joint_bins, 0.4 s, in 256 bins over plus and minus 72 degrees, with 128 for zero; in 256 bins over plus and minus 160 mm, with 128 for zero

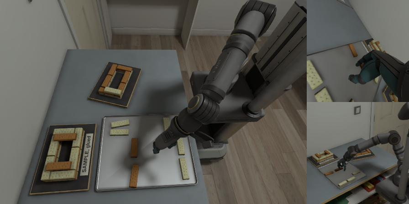R joints -44 17 9 99 -33 41 55, 392 355 79, -7 -3 -100, 95 30 -7, 19, tips 13 17 104, 13 61 105, 5 36 62. Torso joints 469. Base. Camera 472 525 631, -9 -54 -83, -100 7 6

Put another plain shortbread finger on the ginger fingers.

105 138 125 126 109 143 176 61 128 128 128 128 128 128 128 128 128 128 128 128 128
